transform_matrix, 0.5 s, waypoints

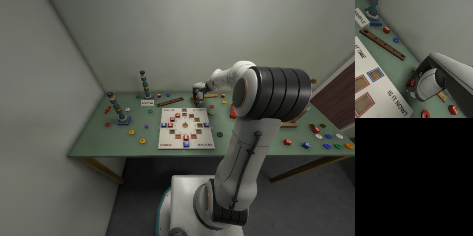R 681 9 811, 0 0 -100, 93 37 0, 16, tips 21 40 176, 22 93 178, 9 62 106, -14 57 94, -31 56 85. Base. Head 0 50. Camera 19 156 1410, 64 0 -77, 0 -100 0
matrix: -0.366 0.930 -0.003 0.681 0.930 0.366 0.003 0.009 0.004 -0.002 -1.000 0.811; gripper: 0.016; thumb: 0.021 0.040 0.176; index: 0.022 0.093 0.178; middle: 0.009 0.062 0.106; ring: -0.014 0.057 0.094; little: -0.031 0.056 0.085
base: 0.000 0.000 0.000
head: -0.001 0.873

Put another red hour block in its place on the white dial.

matrix: -0.366 0.931 -0.003 0.681 0.931 0.366 0.003 0.009 0.004 -0.001 -1.000 0.811; gripper: 0.007; thumb: 0.022 0.044 0.176; index: 0.022 0.086 0.177; little: -0.030 0.056 0.085
head: 0.002 0.874
